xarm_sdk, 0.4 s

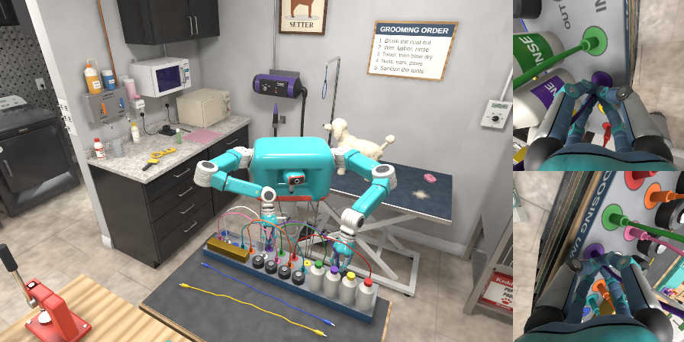R 454 -134 988, 44 3 -90, 67 -68 31, 0, tips 0 -3 121, 9 0 123, 0 11 123, -6 0 123. L 614 138 991, 30 -22 -93, -95 -14 -27, 1, tips 0 4 121, 11 0 123, 0 -10 123, -6 0 122. Base. Camera 1487 -182 1923, -88 0 -48, 0 100 -1
right.set_servo_cartesian([454.3, -133.6, 987.9, 161.2, -18.4, 50.5])
right.set_gripper_position(3)
right.move_thumb(0.0, -3.0, 121.4)
right.move_index(9.4, 0.0, 123.1)
right.move_middle(0.0, 10.9, 123.4)
right.move_ring(-6.2, 0.0, 122.7)
left.set_servo_cartesian([614.5, 137.5, 990.5, -163.6, -14.5, -85.7])
left.set_gripper_position(6)
left.move_thumb(0.0, 4.4, 121.0)
left.move_index(10.9, 0.0, 123.0)
left.move_middle(0.0, -9.9, 123.3)
left.move_ring(-6.0, 0.0, 122.2)
base.move(0.0, 0.0, 0.0)

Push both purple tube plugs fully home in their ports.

right.set_servo_cartesian([454.5, -134.5, 985.2, 161.3, -18.2, 50.4])
right.set_gripper_position(0)
right.move_thumb(0.0, 15.0, 107.3)
right.move_index(-21.4, 0.0, 99.2)
right.move_middle(0.0, -20.9, 98.5)
right.move_ring(23.7, 0.0, 98.7)
left.set_servo_cartesian([613.3, 137.9, 976.8, -164.1, -14.4, -85.6])
left.set_gripper_position(0)
left.move_thumb(0.0, -16.0, 105.0)
left.move_index(-24.0, 0.0, 93.5)
left.move_middle(0.0, 25.1, 92.8)
left.move_ring(25.5, 0.0, 93.7)
